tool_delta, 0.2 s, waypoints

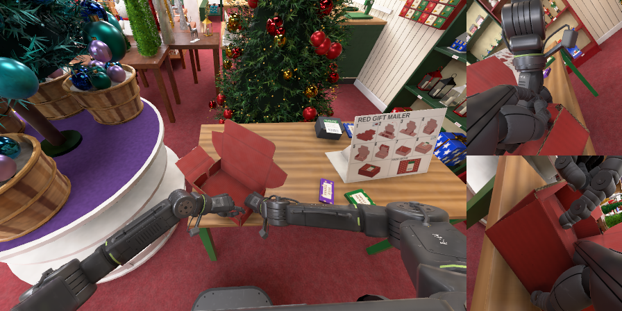R 83 670 305, 19 95 24, -80 1 60, 5, tips 13 31 103, 18 49 104, 4 49 104, -10 48 102, -23 48 92. L -8 615 257, 29 95 8, -92 30 -25, 0, tips 27 -65 79, 24 -84 104, 5 -34 54, -8 -32 49, -19 -32 46. Base. Head -3 49. Camera 688, 0 75 66, 100 0 0

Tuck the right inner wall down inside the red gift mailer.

R500501500500501500495t501513495i500495498m500497499r501496498l500500500 L499504508500500500500t500500500i499502501m500500500r500500500l500500500 B500500500
